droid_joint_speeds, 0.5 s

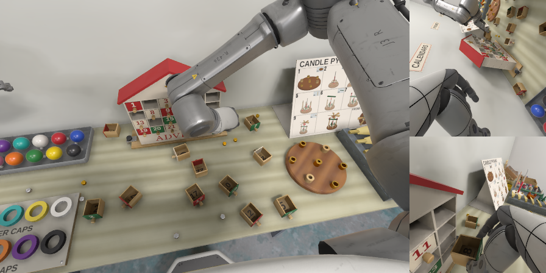R joints 96 34 -107 110 -114 94 9, 545 -134 152, 42 6 -91, 15 -99 0, 25, tips 14 22 134, 16 77 135, 7 49 68, -11 46 60. L joints 101 105 -120 106 -25 29 59, 588 426 342, 62 8 -78, -14 99 -1, 34, tips 13 -16 134, 16 -86 135, 7 -47 80, -11 -43 71. Torso joints 749. Base. Camera 128 -11 659, 59 -11 -80, -18 -98 0

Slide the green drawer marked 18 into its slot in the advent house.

[0.00, 0.01, 0.00, -0.07, -0.01, -0.03, -0.06, 0.90, 0.000, 0.000, 0.000, 0.000, 0.000, 0.000, 0.000, 0.000, 0.000, 0.000, 0.000, 0.000, 0.00, 0.00, 0.00, 0.00, 0.00, 0.00, 0.00, 0.66, 0.000, 0.000, 0.000, 0.000, 0.000, 0.000, 0.000, 0.000, 0.000, 0.000, 0.000, 0.000, 0.000, 0.000, 0.000, 0.000]
